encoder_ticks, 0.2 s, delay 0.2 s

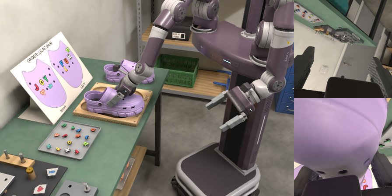R joints -12 35 76 36 96 -33 126, 572 -204 88, 52 -44 -73, 64 76 -1, 82. L joints 43 0 66 108 -69 -54 -158, 398 277 224, 78 -30 -55, 22 95 -21, 94. Torso joints 796. Base. Camera 1048 849 903, -43 -69 -58, -84 54 -1
1913,2445,2913,2456,3138,1673,3482,82,2543,2044,2800,3272,1267,1430,248,94,796,0,0,2048

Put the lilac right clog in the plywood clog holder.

1914,2432,2908,2469,3149,1670,3472,72,2543,2044,2800,3272,1267,1430,248,94,796,0,0,2048
